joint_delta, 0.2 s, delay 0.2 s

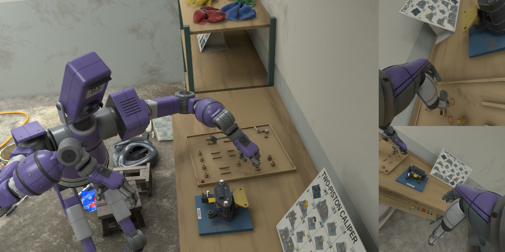R joints 130 42 -65 111 -88 81 -156, 481 -55 1089, 0 1 -100, 67 74 1, 96, tips 15 -12 123, 21 106 124, 4 106 125, -13 107 122. L joints -9 70 48 110 55 -67 11, 422 551 882, -4 28 -96, -99 -15 0, 17, tips 17 -24 106, 17 -70 107, 6 -44 75, -10 -40 66. Torso joints 344. Base. Camera 1479 -371 2014, -71 43 -55, 56 83 -7

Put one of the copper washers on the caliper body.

L474432543432641585142501t500501500i500500500m500500500r500500500
